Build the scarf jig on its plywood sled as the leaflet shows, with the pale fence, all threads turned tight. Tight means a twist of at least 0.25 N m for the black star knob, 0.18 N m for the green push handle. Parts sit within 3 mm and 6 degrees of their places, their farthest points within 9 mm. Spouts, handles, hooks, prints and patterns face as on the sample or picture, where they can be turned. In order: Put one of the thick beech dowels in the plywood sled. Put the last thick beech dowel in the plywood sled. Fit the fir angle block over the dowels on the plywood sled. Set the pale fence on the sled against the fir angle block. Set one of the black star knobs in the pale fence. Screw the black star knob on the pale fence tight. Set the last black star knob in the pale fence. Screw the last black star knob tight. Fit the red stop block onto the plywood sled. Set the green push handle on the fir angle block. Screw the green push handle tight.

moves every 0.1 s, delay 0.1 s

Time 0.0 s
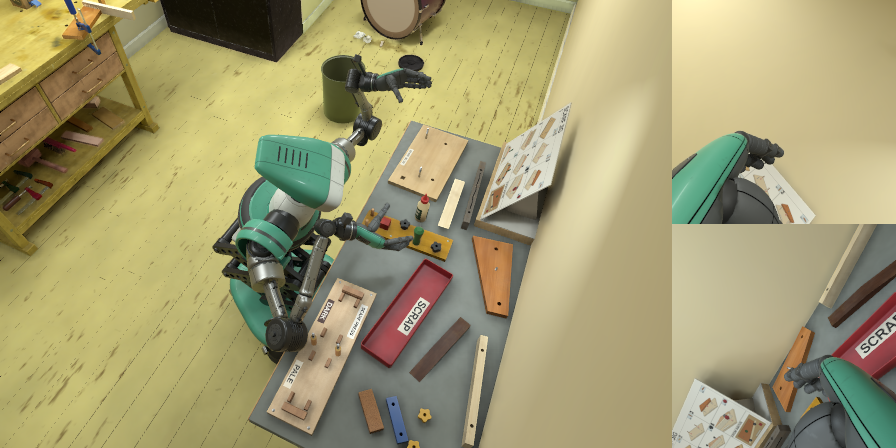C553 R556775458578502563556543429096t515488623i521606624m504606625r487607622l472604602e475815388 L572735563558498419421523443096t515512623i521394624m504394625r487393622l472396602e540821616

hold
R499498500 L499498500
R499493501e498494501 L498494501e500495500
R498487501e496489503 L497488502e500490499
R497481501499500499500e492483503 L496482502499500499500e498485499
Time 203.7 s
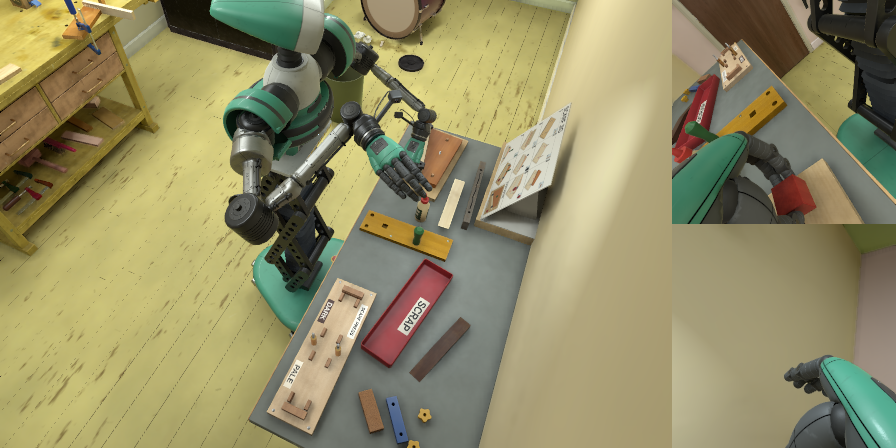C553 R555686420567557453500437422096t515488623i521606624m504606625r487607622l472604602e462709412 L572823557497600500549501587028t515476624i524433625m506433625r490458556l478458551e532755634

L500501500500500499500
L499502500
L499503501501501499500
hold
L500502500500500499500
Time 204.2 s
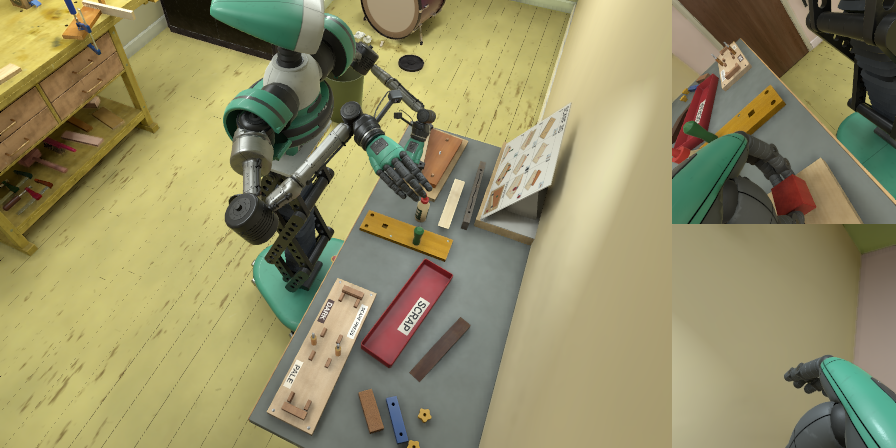C553 R555686419567557453500437422096t515488623i521606624m504606625r487607622l472604602e462709412 L571824557498600501549500587028t515476624i524433625m506433625r490458556l478458551e532755634

L500503500
L500504500
L500504500
L500503500
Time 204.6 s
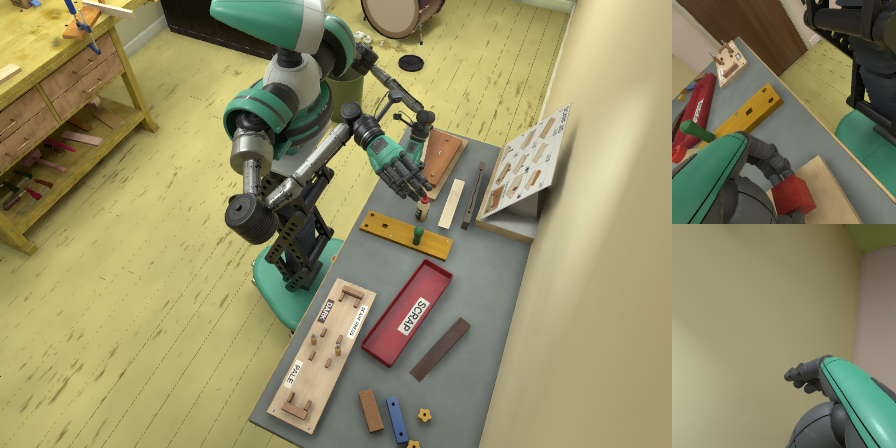C553 R555686420567557453500437422096t515488623i521606624m504606625r487607622l472604602e462709412 L572825557499600501549499587028t515476624i524433625m506433625r490458556l478458551e532755634

hold
hold
L500505500t502482495i499508498m499507497r500499500l500500501
L499508500t504470489i498515496m499513495r500499501
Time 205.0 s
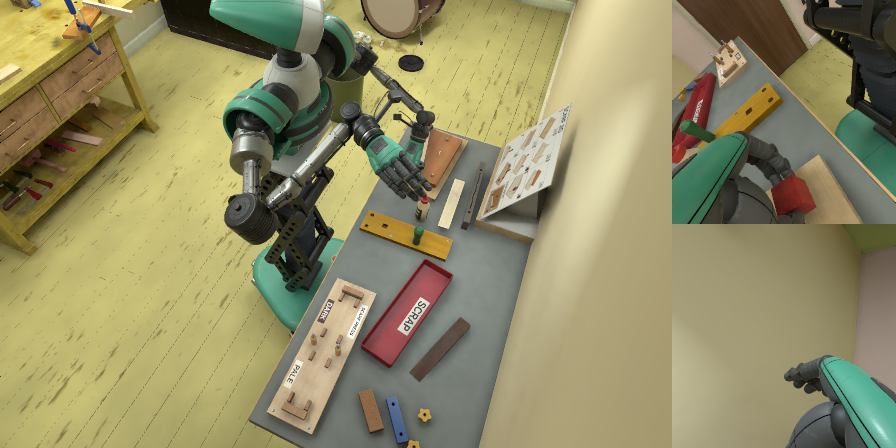C553 R555686420567557453500437422096t515488623i521606624m504606625r487607622l472604602e462709412 L572826557500600501549499587027t515476624i524434625m506433625r490458556l478458551e532756634

L499510500t505460482i497520493m499519492
L499511501t505460482i497521493r500499500
L500511501
L499511500r500500499l501500499
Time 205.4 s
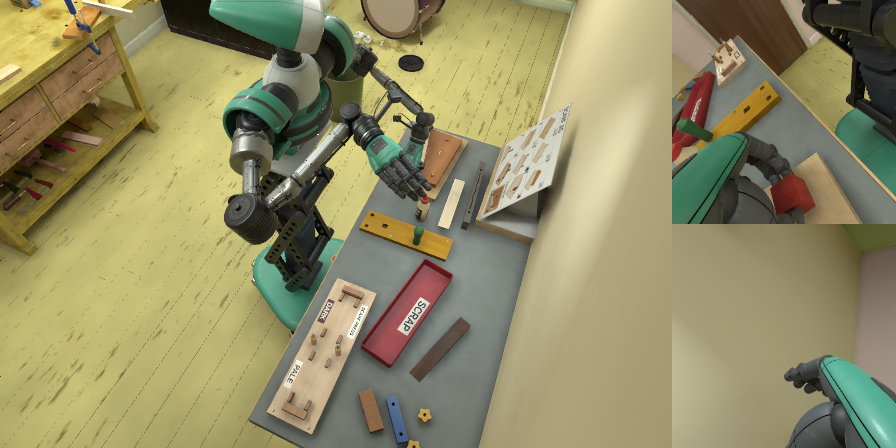C553 R555686420568557453500437422096t515488623i521606624m504606625r487607622l472604602e462709412 L572828557500600501549499587026t516474624i523433625m506434625r490457557l478458552e532756633

L499511500
L499512500
L500512501
hold
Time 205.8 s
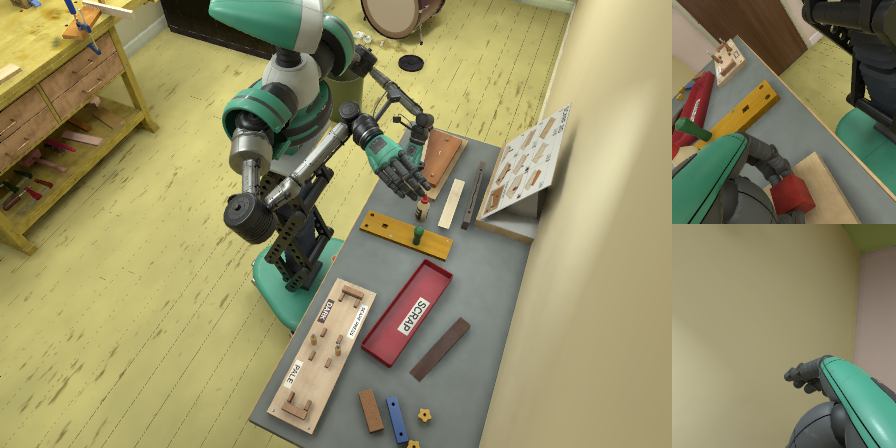C553 R554686420568557453499437422096t515488623i521606624m504606625r487607622l472604602e462709412 L572829557500600500549500587025t516475624i523434625m506435624r490457556l478458551e532757633

hold
hold
L500506500t502469489i498516495m500514495
L500501500500500500500t500489498i499506499m500505499
L500501500t500501500i500499500m499500500
